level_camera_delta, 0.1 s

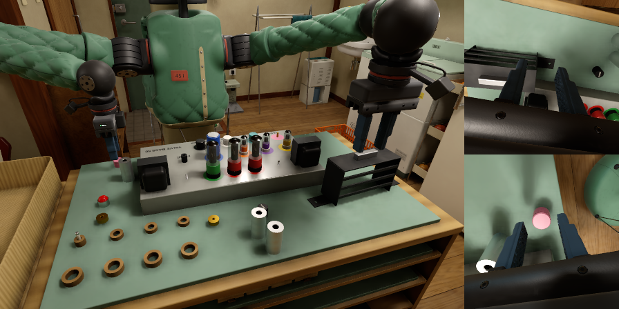R -333 410 699, 0 100 0, -25 1 97, 40. L 262 260 476, 0 100 0, -97 0 -25, 36. Base. Camera 470, 0 51 86, 100 0 0

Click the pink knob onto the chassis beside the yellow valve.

R501502500 L500500500 B500500500
